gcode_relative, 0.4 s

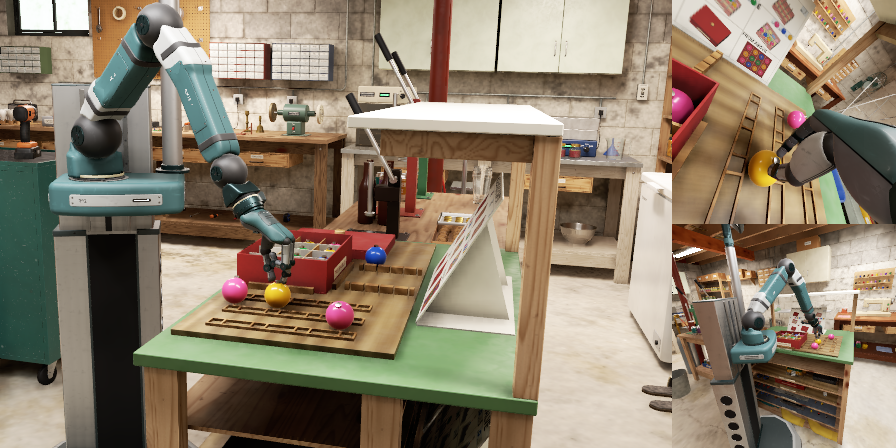R 464 389 920, 3 2 -100, 74 67 4, 5, tips 15 32 125, 16 61 126, 6 43 74. Base. Camera 1797 217 1308, -96 21 -20, 21 98 3

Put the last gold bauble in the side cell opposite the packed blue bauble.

G91 G1 X1.3 Y0.2 Z-4.8 A0.0 B0.0 C0.0 S0.0
M100 (thumb) 0.0 3.6 -1.7
M100 (index) 0.0 -3.9 -1.5
